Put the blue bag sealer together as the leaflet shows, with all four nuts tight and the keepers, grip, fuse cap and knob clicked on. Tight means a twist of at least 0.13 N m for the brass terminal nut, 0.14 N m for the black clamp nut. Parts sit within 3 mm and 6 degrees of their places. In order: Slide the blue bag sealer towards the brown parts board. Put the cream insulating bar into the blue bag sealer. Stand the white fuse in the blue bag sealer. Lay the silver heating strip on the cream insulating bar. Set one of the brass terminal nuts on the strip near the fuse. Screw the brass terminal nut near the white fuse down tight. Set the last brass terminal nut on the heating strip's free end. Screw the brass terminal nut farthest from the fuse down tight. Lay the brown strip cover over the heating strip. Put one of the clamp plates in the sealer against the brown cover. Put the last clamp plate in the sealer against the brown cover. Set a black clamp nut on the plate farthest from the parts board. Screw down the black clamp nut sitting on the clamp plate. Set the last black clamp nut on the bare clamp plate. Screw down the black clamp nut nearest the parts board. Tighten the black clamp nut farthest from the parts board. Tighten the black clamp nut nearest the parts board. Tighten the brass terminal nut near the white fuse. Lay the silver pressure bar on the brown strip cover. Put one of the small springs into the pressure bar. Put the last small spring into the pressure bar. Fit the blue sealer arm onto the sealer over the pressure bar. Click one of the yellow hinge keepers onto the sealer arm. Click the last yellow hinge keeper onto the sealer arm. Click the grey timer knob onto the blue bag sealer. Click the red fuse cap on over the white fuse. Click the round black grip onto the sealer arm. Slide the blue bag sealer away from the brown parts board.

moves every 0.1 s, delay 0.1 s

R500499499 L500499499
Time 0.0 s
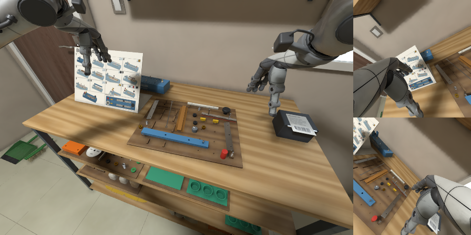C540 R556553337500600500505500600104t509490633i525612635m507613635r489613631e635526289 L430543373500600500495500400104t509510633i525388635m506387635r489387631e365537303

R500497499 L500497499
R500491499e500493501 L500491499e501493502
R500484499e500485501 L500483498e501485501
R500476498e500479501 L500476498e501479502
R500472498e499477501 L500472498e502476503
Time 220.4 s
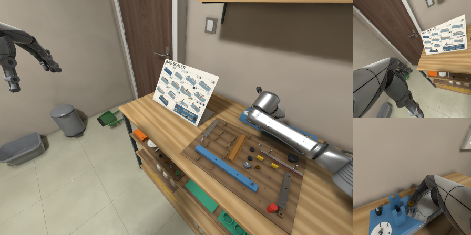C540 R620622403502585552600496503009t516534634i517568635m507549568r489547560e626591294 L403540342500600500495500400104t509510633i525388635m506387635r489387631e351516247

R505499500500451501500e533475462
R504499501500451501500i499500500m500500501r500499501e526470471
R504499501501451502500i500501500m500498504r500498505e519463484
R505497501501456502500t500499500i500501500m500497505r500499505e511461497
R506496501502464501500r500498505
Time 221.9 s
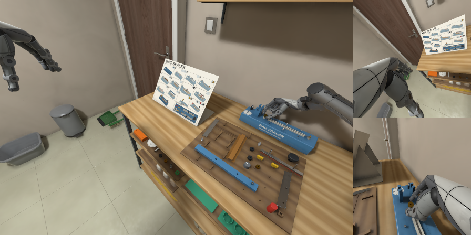C540 R621621404447585499492496600010t515532635i517570635m507546579r489544571e634570294 L403539342500600500495500400104t509510633i525388635m506387635r489387631e351516248

Rt501505500i500496500
Rt501506500
Rt500501499i500495500
Rt500500499i500495500
Rt500504499i500499499
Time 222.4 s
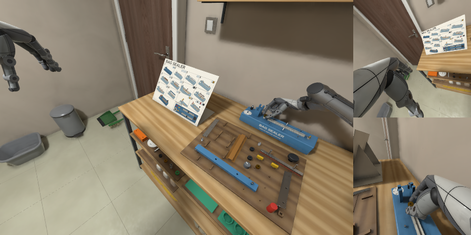C540 R621621404448585499492497600006t516535635i517566636m507547581r489544571e634570294 L403539342500600500495500400104t509510633i525388635m506387635r489387631e351516248

Rt501509498i501496498m500500499r500500499
Rt501513497i501492497m500500496r500500497
Rt502514496i502490497
R500498499500510500500t501513496m500500496r500500497
R501499498500522499500t501513497m500500497r500500497
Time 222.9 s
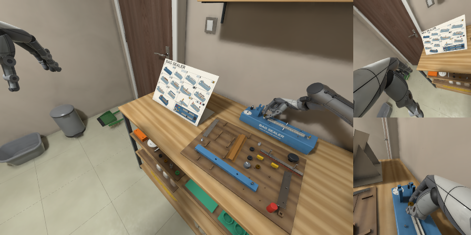C540 R621622404448585501497497600004t516535634i518564635m507547576r489544568e635570292 L403539342500600500495500400104t509510633i525388635m506387635r489387631e351516248

R501499495500530499500t501513496m500500497r500500497
R499499495501530500500t502514496m500500497r500500497
R497500496501529501500e509506480
R496500496501528501500t502513496m500500497r500501497
R495500497501530501500e498535490
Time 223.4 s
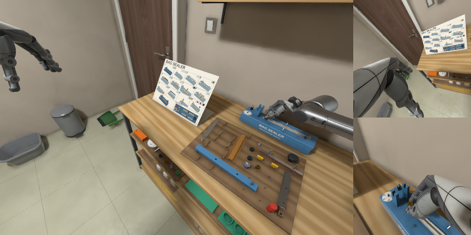C540 R621622403456586526546497588003t516537634i518565635m507547572r489544563e643569279 L403540342500600500495500400104t509510633i525388635m506387635r489387631e351516248

R495500497501540501500t501511497m500500497r500501498e489547500
R495500497501553500500e478549516
R494499498501560500500t501510497m500501498r500501499
R493499499501561500500
R494499500500557500500
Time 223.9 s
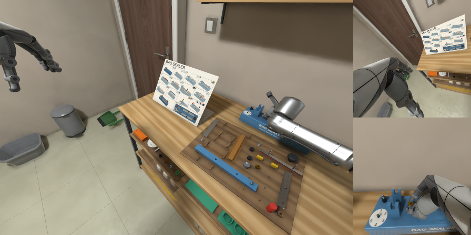C540 R620622403487585551595497530003t516537634i518565635m507548569r489545561e636586284 L403540342500600500495500400104t509510633i525388635m506387635r489387631e351517248

R494499500499550499500e445514556
R496499499498532499500
hold
Rt501509497i501487496m500500499r500501499
R500499498499501500500
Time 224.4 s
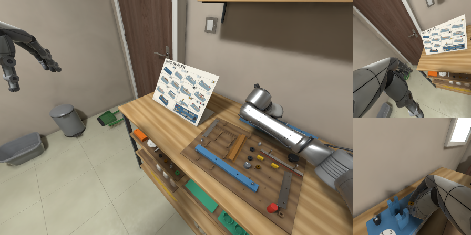C541 R620621403517585550596497473003t516538634i517566635m507548568r489546561e617593302 L404540342500600500495500400104t509510633i525388635m506387635r489387631e351516247

hold
Rt501508498i502491497
Rt500503499i500496499
R500499498500499500500t500499500i500499500
R500499498500498500500i499500500
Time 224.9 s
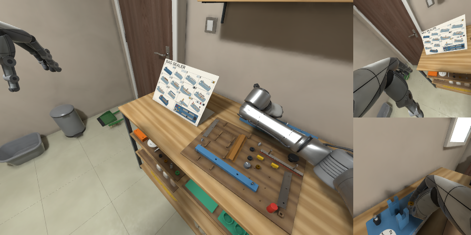C540 R620621403518585550596496472004t516538634i517567636m507548567r489547560e616593303 L403540342500600500495500400104t509510633i525388635m506387635r489387631e351516247

R501500498500495500500t500499500i500500499
R502500498500485500500t500499500i500500499
R503500499500474501500t500497500i500501500
R505499498500463501500i500501500e539487462
R506499498500455500500e542481457
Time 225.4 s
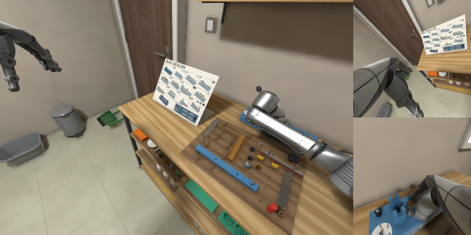C540 R620622403504585552600496499008t516535634i516569636m507548567r489547560e623592297 L403540342500600500495500400104t509510633i525388635m506387635r489387631e351516247

R506499499500452500500t500499500m500500502r500499501e539476457
R505499500500451501500t500499500m500497504r500498505e532472464
R504499501500450502500m500499507r500497508
R504498501501451502500t500499500i500499500m500500504r500498507
R505496501502458501500m499502505r500499506
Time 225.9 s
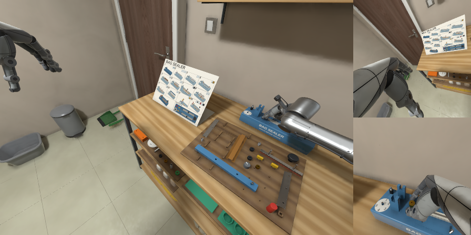C540 R620623403463586535566498575009t516533634i516570635m507547573r489544566e640580279 L403540342500600500495500400104t509510633i525388635m506387635r489387631e351516248

R505496501502466501500m499501504
R504496502501470501500m500501504
R503496503500470500500
R500497503500467500500m500500502
R498497502500472501500
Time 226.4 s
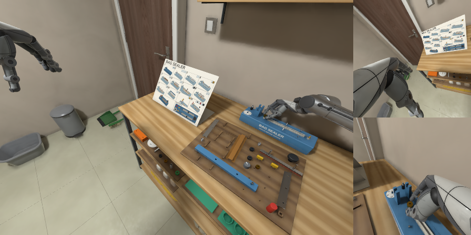C540 R621622404449585509512497599010t516532634i517569635m507548578r489543571e640568285 L403540342500600500495500400104t509510633i525388635m506387635r489387631e351516248

R497498500500485501500
Rm500499501
hold
hold
R500499499500500500500
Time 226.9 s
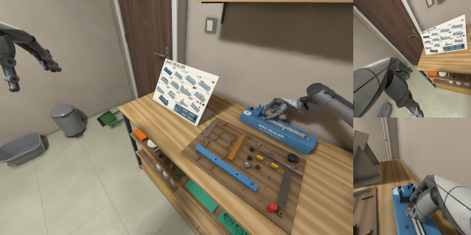C540 R620622404447585499492496600010t516532634i517569635m507547580r489543571e634571294 L403540342500600500495500400104t509510633i525388635m506387635r489387631e351516248

Ri500498500
Rt500504500i500495500
hold
Rt500501500i500495500
Ri500499500
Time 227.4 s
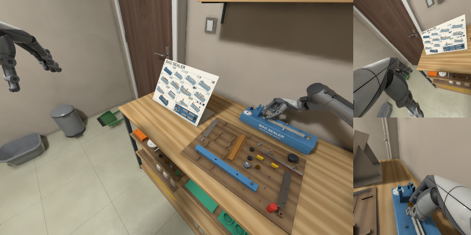C540 R621622404447585499492496600006t516533634i517565636m507547580r489543571e634571294 L403540342500600500495500400104t509510633i525388635m506387635r489387631e351516248

Rt500505499i501494498m500500499
R500499499500502500500t500507498i501493497m500500497r500500497
R500499498500513499500t501505499i501495499m500500496
R501499496500525499500t500505499r500500497
R500499494501531500500t501507498m500500497r500500497
R498500494501530501500t501508498i501494498m500500497r500500497e515493475
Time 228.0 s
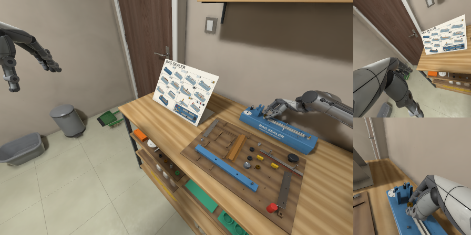C540 R621622404449586510516497599005t516534634i517564636m507547576r489543567e639568287 L403540342500600500495500400104t509510633i525388635m506387635r489387631e351516247

R496500495501528501500t501508498i501493497m500500497r500500497e508510482
R495500497501528500500t500507498i501490496m500500497r500501497e502523487
R495500497500532500500t500508498i501488496m500500497e495538493
R495500496500544500500t501508498m500500497r500501498e485549505
R495500496501555500500t500508498m500500497r500501498e474549522
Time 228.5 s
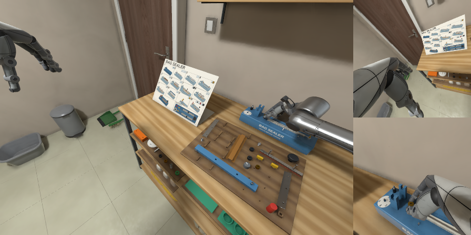C540 R620622403462586535565498576003t516537633i517565636m507547571r489544563e642574278 L403540342500600500495500400104t509510633i525388635m506387635r489387631e351516248

R494499497501561499500t500507498i502488496m500501498e461541541
R493499499500560499500e450532554
R493499500500555499500t500508497m500501499r500502499e444522558
R494499500499544499500t501509497e449512550
R496499498499526499500t501509497
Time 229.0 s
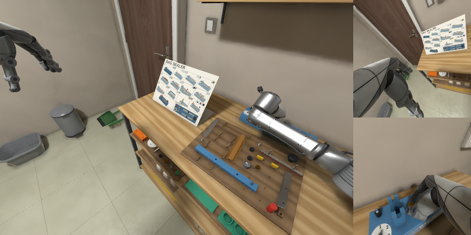C541 R620622403512585552598497481003t516537633i517564635m507549568r489547560e619593300 L404540342500600500495500400104t509510633i525388635m506387635r489387631e351516247

Rt500507498
Rt500506498
R499498496t500506498
Rt500504499i501492498
Rt500501500i500498500
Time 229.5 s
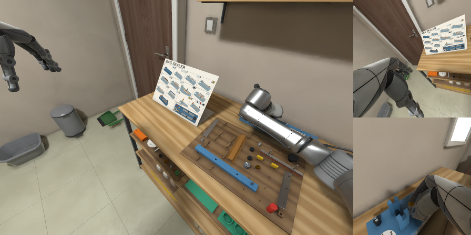C541 R620622403517584551596497473004t516537633i517565636m507549568r489547560e616593303 L403540341500600500495500400104t509510633i525388635m506387635r489387631e351516247

Rt500499500i500501500
R499499497499499500500
R500499498499493500500t500499500i500499499
R502500498499480500500t500499500i500499499
R505500498499465501500e538490464
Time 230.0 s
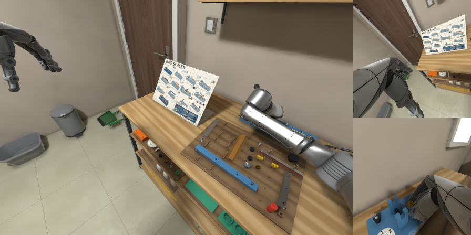C540 R620621403514585551598496480006t516536633i517569636m507549568r489547560e617593302 L403540342500600500495500400104t509510633i525388635m506387635r489387631e351516247

R507500498500452501500e548482452
R506499499500446501500t500501500e546476450
R505499499500447501500t500501500e536473459
R504497500501457501500e524474473
R503497500502476501500
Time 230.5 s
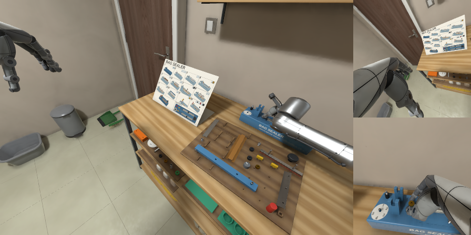C540 R620623403472586543581497559006t516536633i517568635m507549568r489547560e637584282 L403540342500600500495500400104t509510633i525388635m506387635r489387631e351516248

R502497499
hold
hold
hold
hold
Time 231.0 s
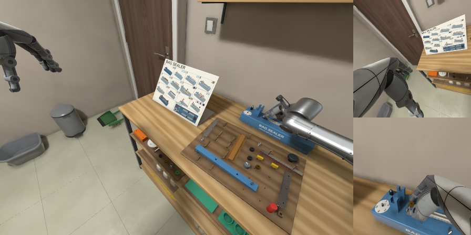C540 R620622403466585540572497569006t516536633i517568635m507549568r489547560e641580278 L403540342500600500495500400104t509510633i525388635m506387635r489387631e351516248

R501499499
R501499498
hold
R501499499
R501499499500499500500
Rt499498501i499500500m500499506r500498505
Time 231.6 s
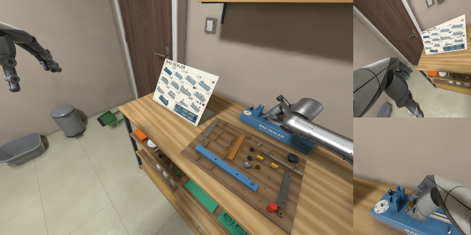C540 R621622403466585540572497569007t516535633i517568635m507549568r489547560e641580278 L403540342500600500495500400104t509510633i525388635m506387635r489387631e351516248

Ri500496500m499498512r500496511
Rt500498500r500497510
Rt500499500i500497500
Rt500505499i500496498r500500501
Rt501509498i501492497m500501498r500501497
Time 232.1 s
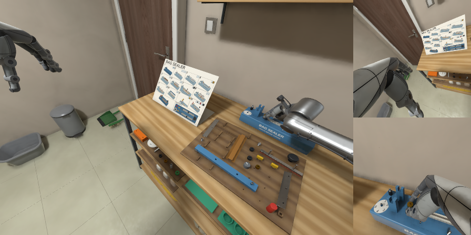C540 R621622403465585540572497570007t516533634i517566636m506547580r489543571e641580277 L403540342500600500495500400104t509510633i525388635m506387635r489387631e351516248

Rt501512497i502489496m500500496r500500497
Rt501510498r500500497
R499498499500501500500t500510498m500500497r500500497
R498499499500512500500t500509498m500500497r500500497
R497499498500528500500t500509497m500500497r500500497
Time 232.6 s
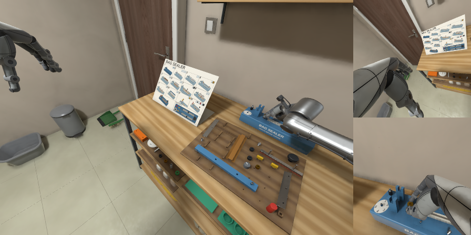C540 R621622403466585540573497568004t516536634i517565635m507547575r489544566e641580277 L403540342500600500495500400104t509510633i525388635m506387635r489387631e351516248

R496500498500544499500t500510497m500500497r500501497e473526531
R495500499500553499500t501510497m500500497r500501497e459528547
R494499500500554499500e449524556
R494499501500550499500t501511497i501492498m500500497r500501498e445516556
R495498500499535499500e458506541
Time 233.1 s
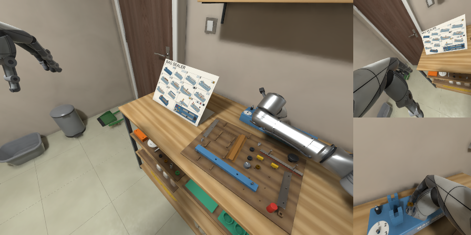C540 R621622403505585553600497495004t516535634i518563635m507547571r489545562e627592293 L403540342500600500495500400104t509510633i525388635m506387635r489387631e351517248

R498498499499517499500
Rt501509497m500501498r499501499
hold
Rt501508497m500501499
R500499498t500504499i500496499m500500501
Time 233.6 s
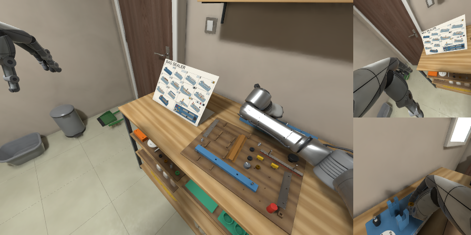C540 R620622403517585550596497472004t516536634i518564635m507548567r488546560e616593303 L403540341500600500495500400104t509510633i525388635m506387635r489387631e351516247

Rt500501500i500501500m500499501r501499501
Rt500499500
Ri500501500
hold
Rt500499500i500502500
Rt500499500
Rt500499500
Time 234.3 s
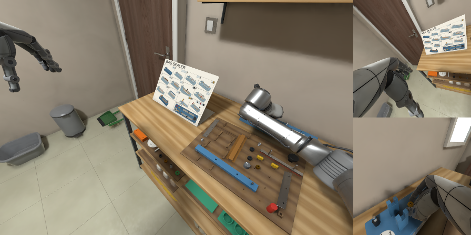C540 R620622403518585549596496472008t516533634i518568636m507548568r489545561e616593303 L403540342500600500495500400104t509510633i525388635m506387635r489387631e351516247

hold
Ri499500500m500500502r500499502
Ri499501500m500497504r500499506
Rm500499507r500499506
R500493499m500500505r500499506
R500484499m500500504r500499504
R500472499m500500502r500500503
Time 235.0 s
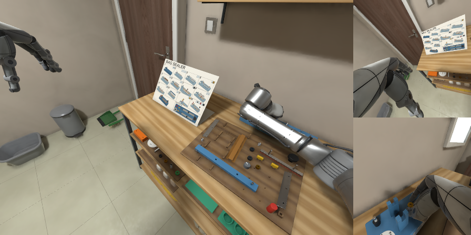C540 R620619403518585549596496472008t516533634i517569636m507546576r490543570e616592303 L403540342500600500495500400104t509510633i525388635m506387635r489387631e351516247

R500463499t500499501m500500502
R500463499m500500502e502482508
R500471499t500499500m500500502
R501484499i499500500m500501502
R501493499
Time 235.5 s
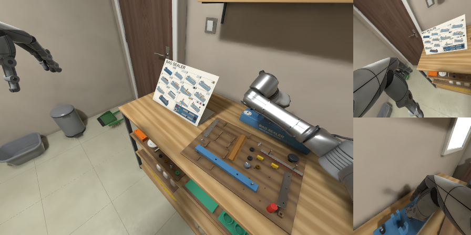C540 R620604403518585549596496472009t515532634i517569636m507545578r489544571e618586306 L403540342500600500495500400104t509510633i525388635m506387635r489387631e351516247

Rm500501501
Rm500501501
hold
Rt500498501i500503501m500500503
Rt498488502i501515502m499499514
Rt495473502i504528502m498516539
Rt495468499i507533499m497545549
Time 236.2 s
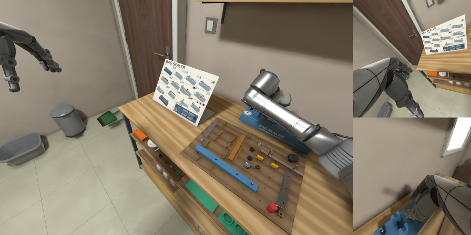C540 R620604403518585549596496472023t514524636i517580638m506546591r489544571e618586306 L403540342500600500495500400104t509510633i525388635m506387635r489387631e351516247

Rt496472496i506524497m499556535
Ri505513497m502542513
Rm503525501
hold
Rt500499500
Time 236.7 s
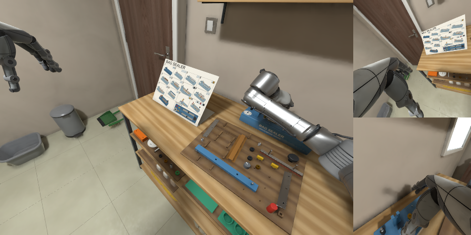C540 R620604403518585549596496472104t509491633i525612635m507610635r489544571e618586306 L403540342500600500495500400104t509510633i525388635m506387635r489387631e351516247

Rt500502501m500499500
R501496499500498499500t501508501i500497500m500494500
R501493499499494498500t502511501i500493500m500491500
R501494499498490497500t502511500i500491500m500490500
R501497498497487496500t502510500i501491500m500490500
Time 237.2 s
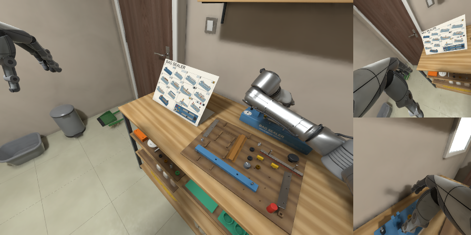C540 R620602403516585549598493480086t511501634i525604635m507603635r489544571e620584304 L403540342500600500495500400104t509510633i525388635m506387635r489387631e351516247

R501500499496486495500t502510500i501490500m500490500
R501501499496485495500t502510500i500490500m500490500
R501502499496485496500t502510500i500490500m500489500
R501503499495485496500t502510500i500490500m500489500e512493490
R501503499495486496500t501509500i500489500m500489500
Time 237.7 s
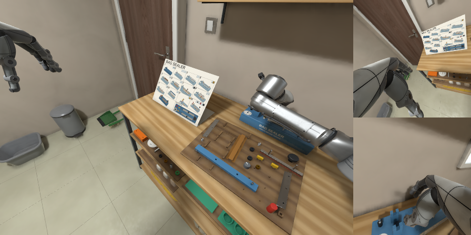C540 R620603403511588547599485504056t513516634i526589635m507587635r489544571e625583300 L403540342500600500495500400104t509510633i525388635m506387635r489387631e351516247

R501503500495486496500t501509500i500489500m500490500
R501504500495486497500t501509500i500489500m500490500
R501504499495485497500t501509500i500490500m500495500
R501504499494485497500t500503500i500495500m500495500
R501505500494486497500t500503500i500496500m500496500
